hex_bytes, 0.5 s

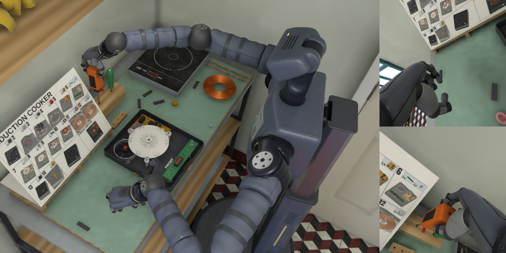R -273 1167 1145, 0 100 1, -87 -1 50, 36, tips 15 20 124, 24 70 125, 6 72 126, -10 43 56, -22 42 51. L -119 1291 651, 0 100 0, 98 0 -19, 14, tips 18 -26 107, 17 -67 108, 6 -44 74, -10 -40 66, -21 -39 59. Base. Camera 2253, 7 79 61, 100 -8 0

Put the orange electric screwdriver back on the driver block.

8027FB9E0800800800C8F800800800800800800800800800800800800800800800800800800800800800DA9800800800800800800800800800800800800800800800800800800
